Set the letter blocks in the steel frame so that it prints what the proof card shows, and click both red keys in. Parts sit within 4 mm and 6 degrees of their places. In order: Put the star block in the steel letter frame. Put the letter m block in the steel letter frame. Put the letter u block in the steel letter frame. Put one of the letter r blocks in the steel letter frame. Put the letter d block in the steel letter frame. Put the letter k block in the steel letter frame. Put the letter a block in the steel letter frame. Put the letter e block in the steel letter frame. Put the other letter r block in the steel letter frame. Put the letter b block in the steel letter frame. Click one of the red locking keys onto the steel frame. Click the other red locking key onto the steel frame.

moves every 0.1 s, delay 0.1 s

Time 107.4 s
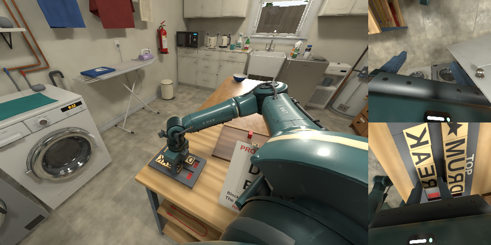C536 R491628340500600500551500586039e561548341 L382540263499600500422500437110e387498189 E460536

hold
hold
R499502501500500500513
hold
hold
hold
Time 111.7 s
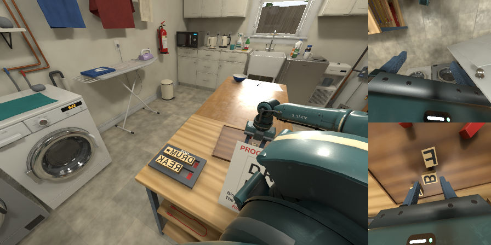C536 R579623362500600500587500451048e609547297 L382540263499600500422500437110e387498189 E460536

R500516499
R500514500
R500510500
hold
hold
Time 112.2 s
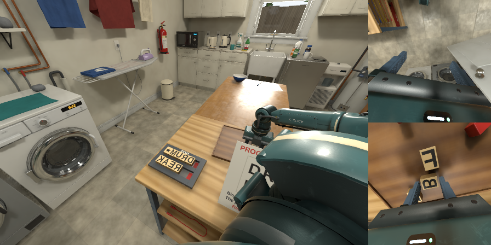C536 R579629361500600500587500451048e609547299 L382540263499600500422500437110e387498189 E460536

hold
R500500500500500500460
R500501500500500500460
R500501500500500500460
R500500500500500500460
hold
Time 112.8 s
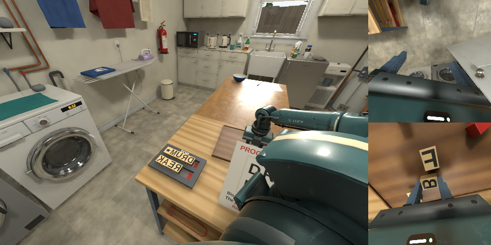C536 R579629361500600500587500451039e609547299 L382540263499600500422500437110e387498189 E460536

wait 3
R500494500
R499486500
R495478498500497500500
R488475496500493500500
R472479491500484500500
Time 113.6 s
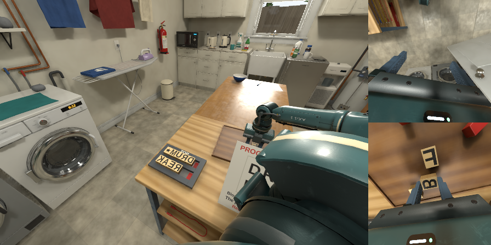C536 R578624361500600500588500452039e609547297 L382540263499600500422500437110e387498189 E460536

R456487486499476500500e496500509
R443494481499469500500e492502517
R436498479500465500500e488499525
R434500478500463500500e483498531
R434501478499463501500
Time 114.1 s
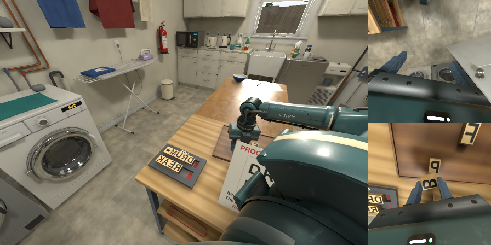C536 R555618354500600500600500495039e606546303 L382540263499600500422500437110e387498189 E460536

R435500478499464501500
R435500478500464501500
R434500478500464500500
R435501479500465500500e450498544
R443502481499469501500e451496537
